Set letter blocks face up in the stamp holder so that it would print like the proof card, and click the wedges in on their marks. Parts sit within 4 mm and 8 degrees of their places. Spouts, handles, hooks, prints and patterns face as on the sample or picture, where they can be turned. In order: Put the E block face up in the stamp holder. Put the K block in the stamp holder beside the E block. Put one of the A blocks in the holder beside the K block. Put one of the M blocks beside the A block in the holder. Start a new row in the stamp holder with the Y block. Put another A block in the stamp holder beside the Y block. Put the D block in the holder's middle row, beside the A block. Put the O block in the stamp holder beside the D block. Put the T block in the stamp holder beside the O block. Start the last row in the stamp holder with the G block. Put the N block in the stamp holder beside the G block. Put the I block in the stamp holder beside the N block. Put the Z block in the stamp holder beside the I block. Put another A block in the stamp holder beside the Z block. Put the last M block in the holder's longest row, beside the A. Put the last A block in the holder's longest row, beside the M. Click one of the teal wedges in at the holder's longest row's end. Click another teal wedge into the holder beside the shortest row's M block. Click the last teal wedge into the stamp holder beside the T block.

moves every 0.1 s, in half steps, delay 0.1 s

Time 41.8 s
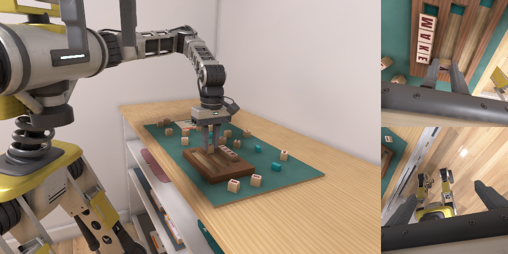C519 R472504342500600500473500404110e424462290 L516582431500600500409500459023e496503496

hold
hold
hold
L500500500500500500510
L500500500500500500507
hold
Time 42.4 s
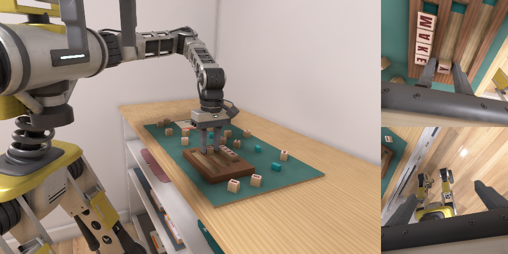C519 R472504342500600500473500404110e424462290 L517582431500600500409500459030e496504496

hold
L500496500
L500488500
L501478499500502500500
L500470497500504500500
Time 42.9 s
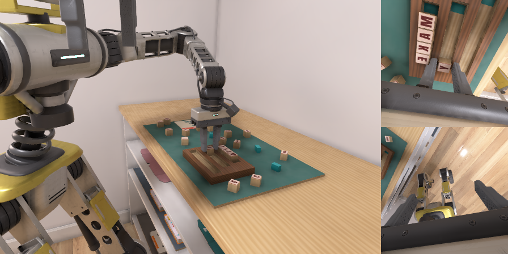C519 R472504342500600500473500404110e424462290 L517580431500600500409500459030e496503497

L503472483500512500500
L511482456500526500500
L519490427500546500500e542486433
L524498403500564500500e551488405
L529500388500574500500
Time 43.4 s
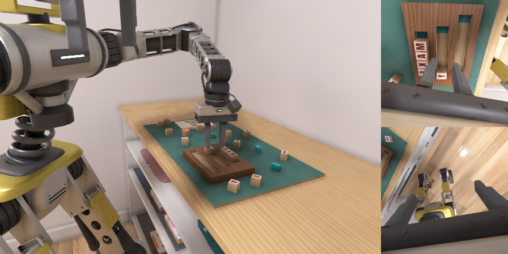C519 R472504342500600500473500404110e424462290 L520575417500600500400500491030e503500484

L531500381500576500500
L529502388500572500500
L526508402500564500500
L519512427499550499500
L511512456499530499500
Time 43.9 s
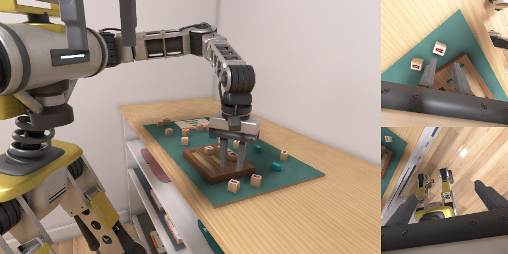C519 R472504341500600500473500404110e424462290 L528577388500600500415500552030e511503457

L506510480499514499500
hold
hold
hold
hold
L499516501500498500500
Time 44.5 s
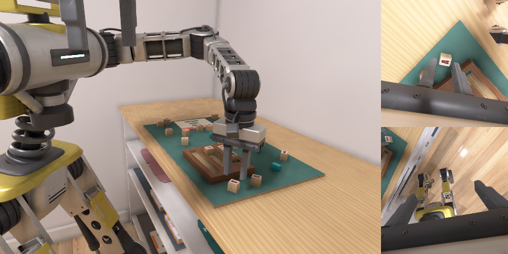C519 R472504342500600500473500404110e424462290 L528578387500600500416500555030e511504455

L497530503
L497534503
L499528499
L499516499
L500506500
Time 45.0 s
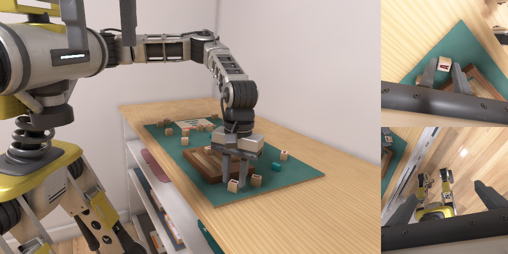C519 R472504342500600500473500404110e424462290 L528585387500600500416500554030e512508454

hold
hold
L500500500500500500470
hold
hold
hold
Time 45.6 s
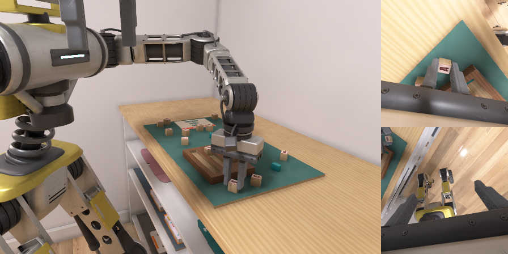C519 R472504342500600500473500404110e424462290 L528585387500600500416500554023e512508454

L500498500
L500490500
L500480500
L500466500
L500456503500498500500
L497454514500490500500
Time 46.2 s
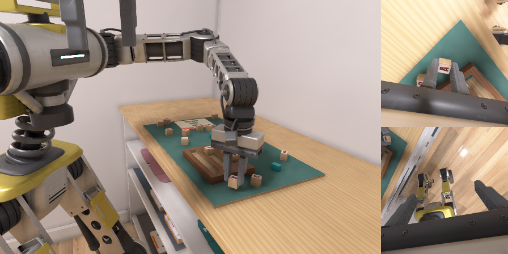C519 R472504342500600500473500404110e424462290 L528578387500600500416500554023e511505455

L493460531501478501500e493468534
L488474560500456500500
L480488590500434500500
L477496610500418500500
L474500615500414503500
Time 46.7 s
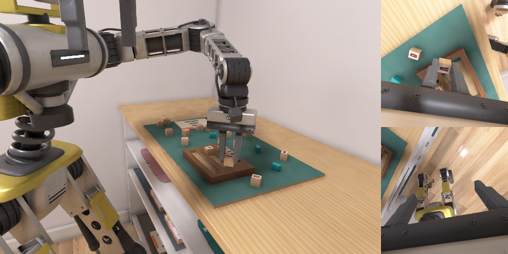C519 R472504342500600500474500404110e424462290 L524572403501600500402501518023e507499474

L475504605501420501500
L480508590501432501500
L488508560500456500500e470498550
L493508531500476500500e484498526
L498504510
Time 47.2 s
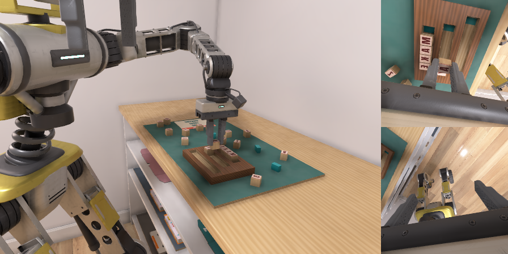C519 R472504342500600500473500404110e424462290 L519574425500600499408500460023e498499492

hold
hold
L499512501
L499526501501502501500
L499532501
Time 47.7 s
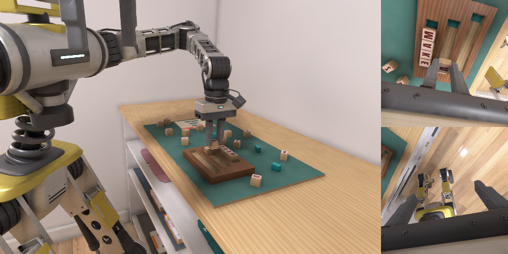C519 R472504342500600500473500404110e424462290 L519576426500600500409500458023e499500492

L500530500
L500524503
L498518504
L500510503499500499500
hold
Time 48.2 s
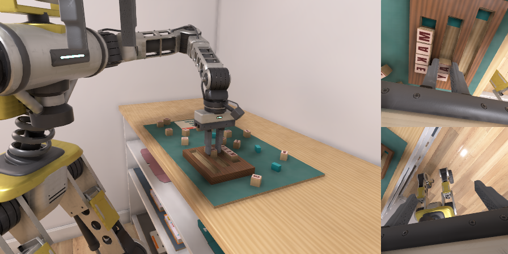C519 R472504342500600500473500404110e424462290 L519582427499600500409500459023e499503492

hold
hold
L500500500500500500510
L500500500500500500507
hold
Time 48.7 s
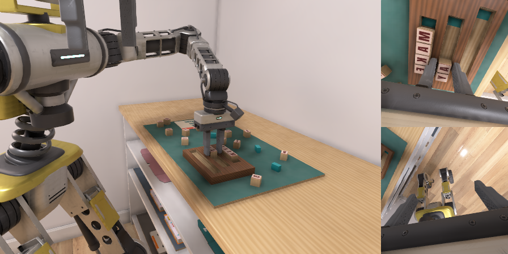C519 R472504342500600500473500404110e424462290 L519582427500600500409500459030e499503492

L500500500
L500496500
L500486500
L501478501
L501470504500496500500
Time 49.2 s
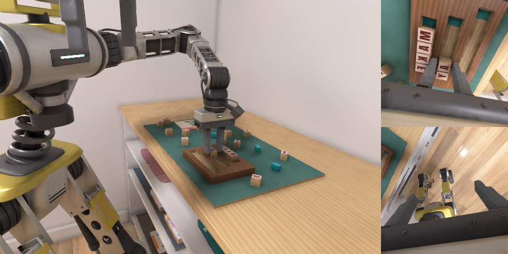C519 R472504342500600500473500404110e424462290 L519579427500600500409500459030e499502492

L499472523500482500500
L503482552500460500500
L506492588500434500500
L506498618501410501500e425510578
L508500635501396501500
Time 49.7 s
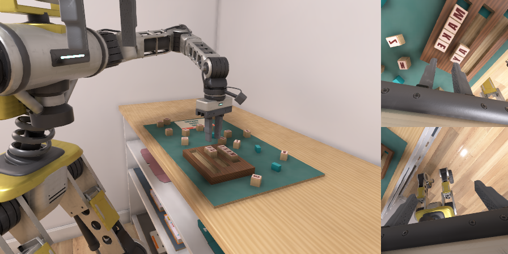C519 R472504342500600500473500404110e424462290 L520575445500600500437500422030e487503506

L508500640500390500500
L508502643501390499500
L508502643503390500500
L508502635501396501500
L507508619501408501500
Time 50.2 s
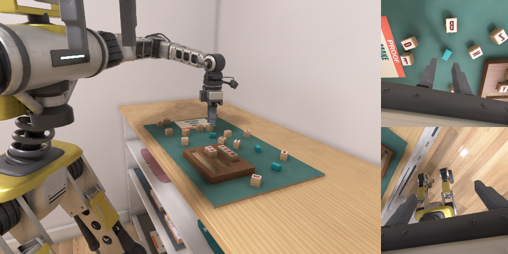C519 R472504342500600500473500404110e424462290 L522576482500600499533499406030e462511521

L507512589503430500500
L504512554501460499500
L503508524501482499500
L501504507
hold
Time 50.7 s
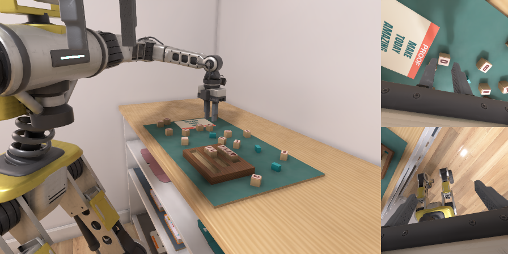C519 R472504342500600500473500404110e424462290 L522578495500600500564500423030e456513523

hold
hold
L500516500
L500532500
L500534500
L500528500
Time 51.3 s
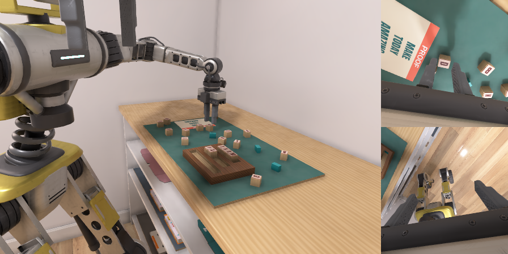C519 R472504342500600500473500404110e424462290 L522583495500600500564500423030e457513523

L500516500
hold
hold
L500500500500500500470
hold
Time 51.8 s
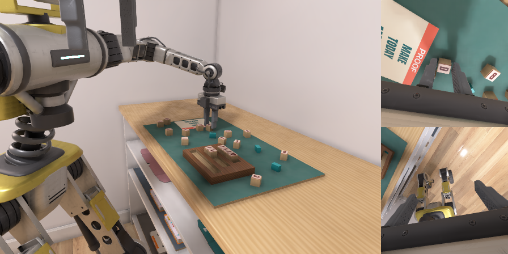C519 R472504342500600500473500404110e424462290 L522585495500600500564500423023e458513523

hold
hold
L500498500
L500490500
L500480500
L500466500
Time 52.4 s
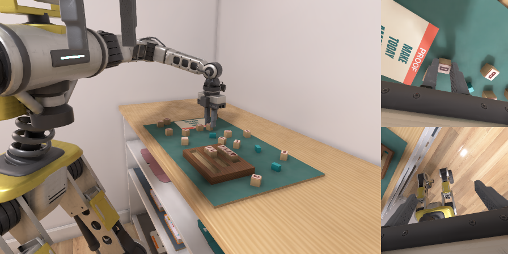C519 R472504342500600500473500404110e424462290 L522583495500600500564500423023e457513523

L502456496500502500500
L499456484500512500500
L498460466500524500500
L499472432500548500500
L500486398499572501500
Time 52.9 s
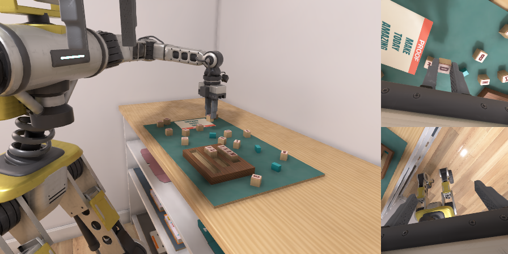C519 R472504342500600500473500404110e424462290 L522573485500600500541500409023e459512522

L498496375499588501500e570472470
L497500365500596500500e583464460
L497500363500598500500e592458446
L497502363500598500500
L497500363499598501500
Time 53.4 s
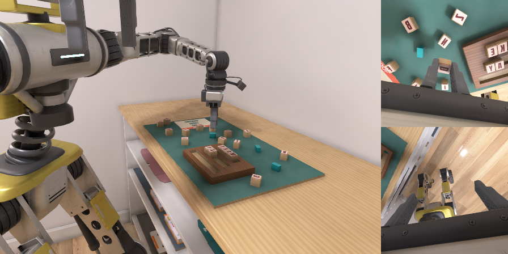C519 R472504341500600500473500404110e424462290 L522572452500600501463501407023e482503510

L496500364499596501500
L495504378497586500500
L498508398497572500500
L499508432497548500500
L501506466499524499500
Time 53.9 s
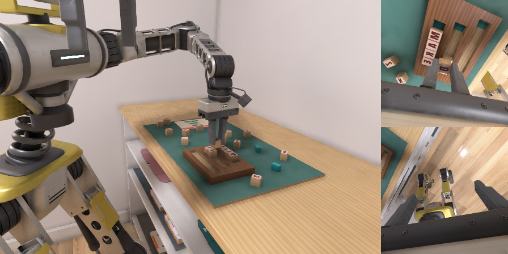C519 R472504341500600500473500404110e424462290 L521574423500600500411500455023e500500489

L502504487500508500500
L502502496500502500500
L500500500e499490501
Le499492501
hold
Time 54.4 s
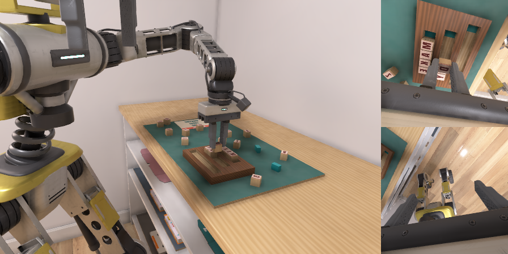C519 R472504342500600500474500404110e424462290 L521574421500600500409500458023e501499488

hold
hold
hold
L500512503
L498526504500502500500
L497532503
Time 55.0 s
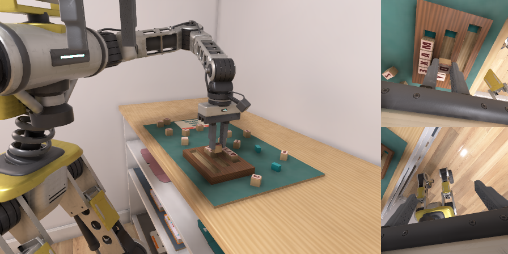C519 R472504342500600500473500404110e424462290 L521577422500600500409500459023e501500488

L499530501
L499524501
L500516503
hold
hold
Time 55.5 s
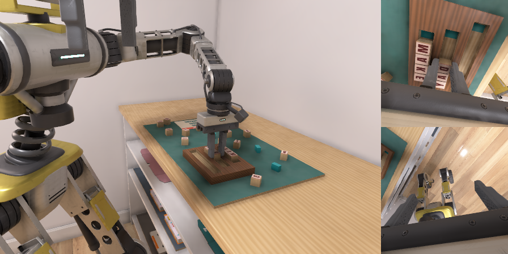C519 R472504342500600500473500404110e424462290 L521582422500600500409500459023e502503488

hold
L500500500500500500510
L500500500500500500507
hold
hold
L500496500
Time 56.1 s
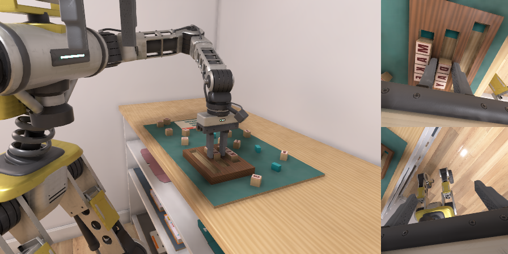C519 R472504342500600500473500404110e424462290 L521582422500600500409500459030e502503488

L500488500
L500478503
L500470506
L502472520
L505482550
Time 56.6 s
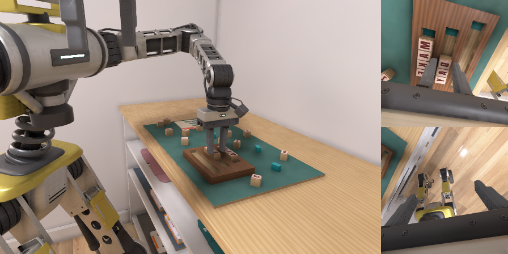C519 R472504342500600500473500404110e424462290 L521577423500600500409500459030e500501490

L509492582500498500500
L512498612500496500500
L513500631500496500500e419516587
L514500638501496501500e415516577
L514500638501496501500
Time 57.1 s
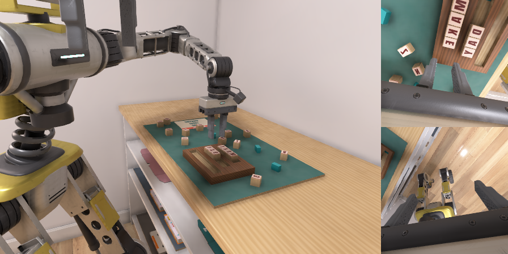C519 R472504342500600500473500404110e424462289 L524575454500600500410500456030e482504511

L514502638500496500500
L515500639501496499500
L515500639503496500500
L515500636501496501500
L514500638500496500500
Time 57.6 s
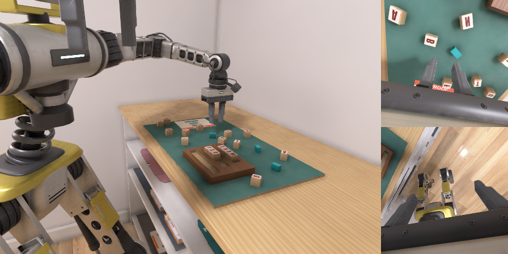C519 R472504342500600500473500404110e424462290 L527576491500600499412499453030e463511521

L514500638501496499500
L514500638
L516502628503498500500
L513508614501496501500
L513512584
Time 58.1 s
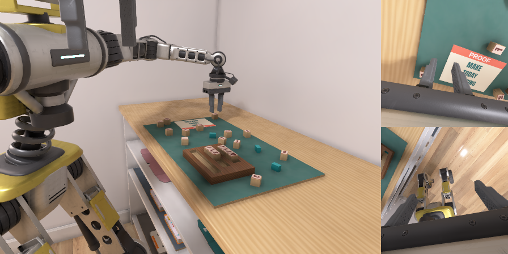C519 R472504342500600500473500404110e424462290 L530576526499600499414499450030e459512522

L508512550501500499500
L506508521
L503502506501500499500
hold
L501500499
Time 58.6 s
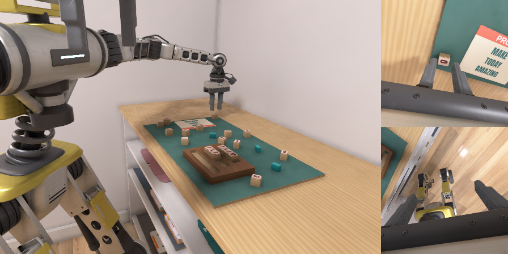C519 R472504342500600500473500404110e424462290 L531578533500600500414500450030e461512522

hold
L501510499
L501524501500498500500
L501534501
L500532500
L500522500
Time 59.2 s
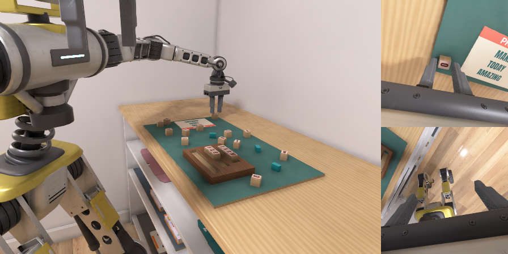C519 R472504342500600500473500404110e424462290 L532584533500600500414500449030e463512521

L500510500
hold
hold
L500500500500500500470
hold
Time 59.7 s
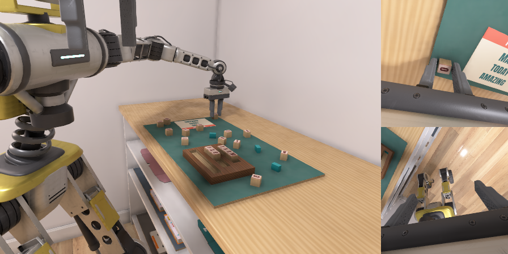C519 R472504342500600500473500404110e424462290 L532585533500600500414500449027e463512521

hold
hold
L500498500
L500490500
L500480500
L500466500
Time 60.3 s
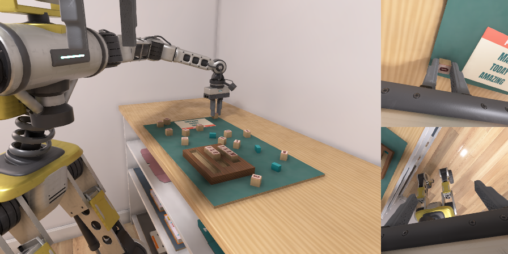C519 R472504342500600500473500404110e424462290 L532583533500600500414500449023e463512521

L500458497
L499456484
L497460465500502500500
L494474432
L492488401500502500500
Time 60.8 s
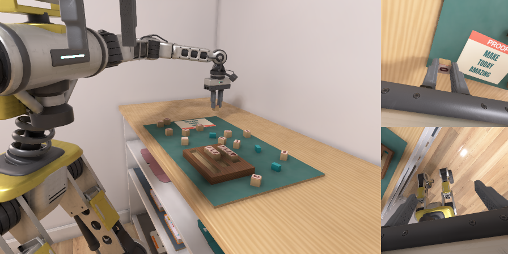C519 R472504342500600500473500404110e424462290 L531573525500600500414500450023e459512522

L491496379500504500500
L491498368499504501500
L490500364499504501500
L489502362
L490500364499504501500
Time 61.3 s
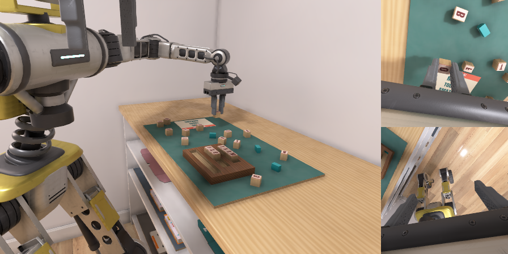C519 R472504342500600500473500404110e424462290 L529573491500600501412501452023e464511521

Re500500500 L489500365499504501500e557484474
L489500365e566480465
L490500367499502499500e571480458
L489502365500504500500e580480445
L490500364499504501500
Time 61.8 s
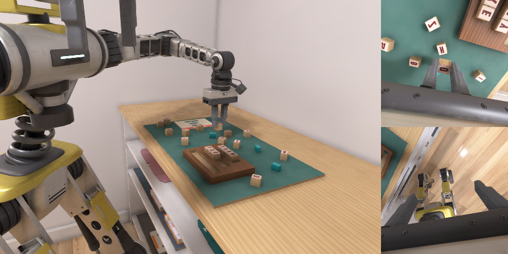C519 R472504342500600500473500404110e424462290 L526573451500600501410500456023e482506510

L490500364499504501500
L490500370499504499500
L491504382
L492506401497502500500
L495508433
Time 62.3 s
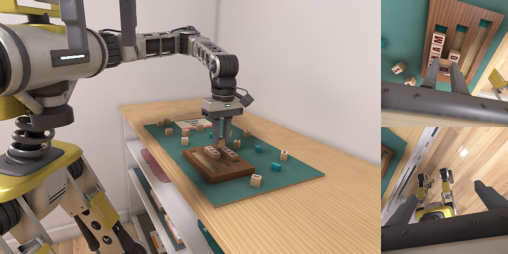C519 R472504341500600500473500404110e424462290 L523574420500600500409500458023e501504489

L498508466e515496472
L499504487
hold
hold
hold
L500512503
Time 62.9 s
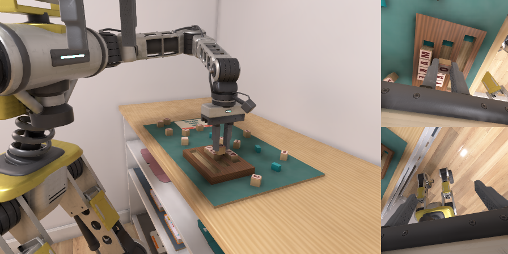C519 R472504342500600500473500404110e424462290 L523574417500600500409500458023e503503485

L499526501
L499532501
L500530500501502499500
L499524501
L500516503500500500500
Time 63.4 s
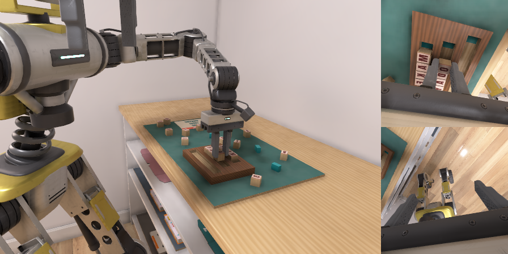C519 R472504342500600500473500404110e424462290 L523582417500600500409500459023e504507484

L500508503
hold
hold
L499500501500500500510
L499500501500500500507
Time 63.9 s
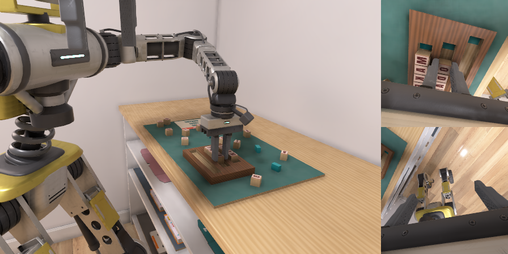C519 R472504342500600500473500404110e424462290 L523582418500600500409500459028e504507484

hold
hold
L500496500
L500488500
L501478501
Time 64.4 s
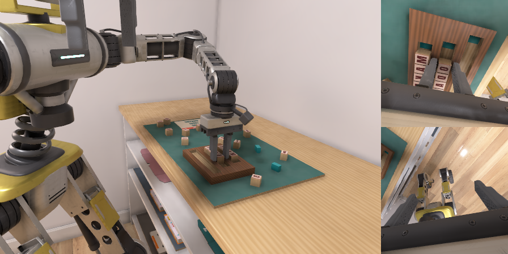C519 R472504342500600500473500404110e424462290 L523581418500600500409500459030e504507485

L500470503500496500500
L494472520500482500500
L481480548500458500500
L469492578500432500500
L460498606500406500500
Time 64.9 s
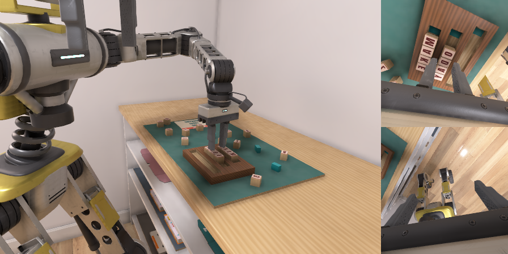C519 R472504341500600500473500404110e424462290 L519576427500600500425500434030e497505495

L455500624501390501500e405508606
L451500631501384501500
L451500631500384500500
L449500633501384501500
L452504624501390501500
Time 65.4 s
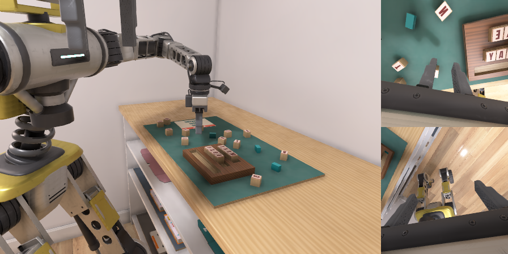C519 R472504342500600500473500404110e424462289 L505575465500600499530499405030e465511520

L457510609501402501500e370534534
L469512584501426501500
L483512549501456501500
L494508522503480500500
L498504507
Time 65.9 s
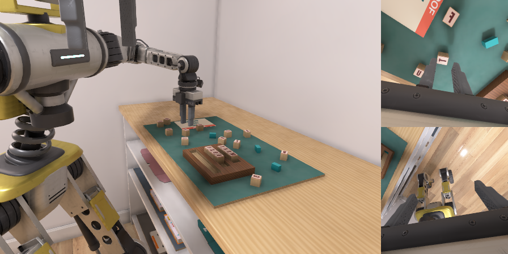C519 R472504342500600500473500404110e424462290 L499578480500600500571500430030e443516525

hold
hold
L500516500
L500532500
L499536501
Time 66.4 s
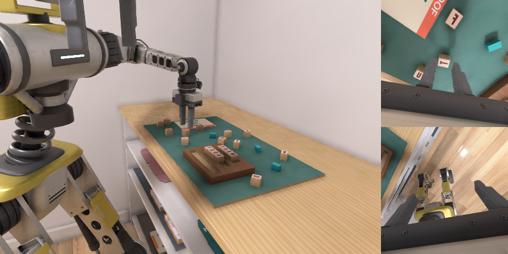C519 R472504342500600500473500404110e424462290 L499581480500600500571500429030e443516525

L497528500
L499516499
hold
hold
hold
L500500500500500500470
